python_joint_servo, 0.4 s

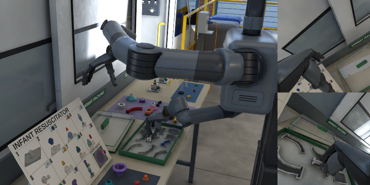R joints -22 15 -37 114 -39 -66 68, 408 -161 884, 11 -1 -99, 90 -42 10, 1, tips 17 37 123, 24 54 125, 6 54 124, -14 42 56. L joints 85 44 -68 89 -119 77 -115, 606 -8 1181, 0 0 -100, -100 0 0, 96, tips 17 13 122, 29 -106 123, 6 -107 125, -18 -107 121. Torso joints 800. Camera 185 1162 1624, 20 -91 -37, -97 -23 3
right.servo_j([-0.391, 0.257, -0.647, 1.990, -0.679, -1.144, 1.181])
right.gripper.move(0.001)
right.move_thumb(0.017, 0.037, 0.123)
right.move_index(0.024, 0.054, 0.125)
right.move_middle(0.006, 0.054, 0.124)
right.move_ring(-0.014, 0.042, 0.056)
left.servo_j([1.489, 0.769, -1.193, 1.551, -2.085, 1.348, -2.013])
left.gripper.move(0.096)
left.move_thumb(0.017, 0.013, 0.122)
left.move_index(0.029, -0.106, 0.123)
left.move_middle(0.006, -0.107, 0.125)
left.move_ring(-0.018, -0.107, 0.121)
torso.move(0.800)

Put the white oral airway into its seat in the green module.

right.servo_j([-0.390, 0.257, -0.645, 1.975, -0.683, -1.132, 1.191])
right.gripper.move(0.000)
right.move_thumb(0.018, 0.048, 0.120)
right.move_index(0.024, 0.047, 0.122)
right.move_middle(0.006, 0.050, 0.123)
right.move_ring(-0.013, 0.042, 0.056)
left.servo_j([1.489, 0.769, -1.193, 1.550, -2.085, 1.347, -2.014])
